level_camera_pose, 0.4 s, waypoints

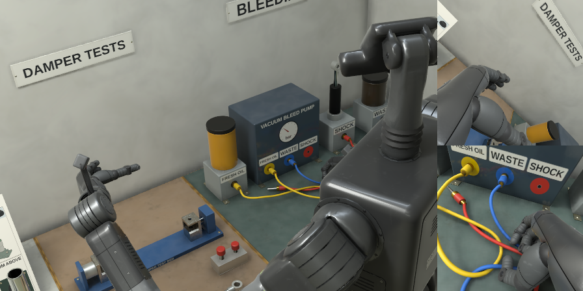R 254 1123 1443, -38 91 -19, -44 0 90, 10, tips 17 29 107, 18 64 108, 6 44 74, -10 40 66, -22 39 60. L -298 737 1073, 49 17 86, 87 -21 -45, 96, tips 15 12 123, 21 -106 124, 4 -106 125, -13 -107 122, -28 -104 102. Base. Camera 1124, -5 54 84, 100 8 0
R563781611462591481456500590010t500500500i500500500m500500500r500500500l500500500 L426684518549517586587479455096t500500500i500500500m500500500r500500500l500500500 B500500500

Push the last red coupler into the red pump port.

R564781611463591481456500590010t499501499i500501500 L426684519
